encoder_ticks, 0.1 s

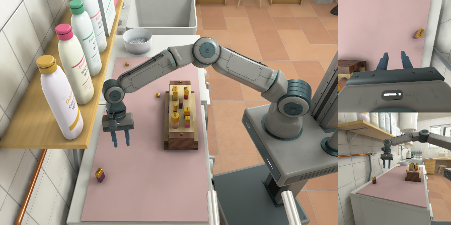R joints -146 -65 -125 61 -32 71 105, 719 -58 152, 3 30 -95, 99 -13 -1, 36. Torso joints 584. Base. Camera 692 601 1038, -16 -65 -75, -97 25 -1
391,1311,625,2737,1679,2855,3247,36,584,0,0,2048

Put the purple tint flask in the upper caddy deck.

353,1282,612,2678,1693,2821,3329,36,584,0,0,2048
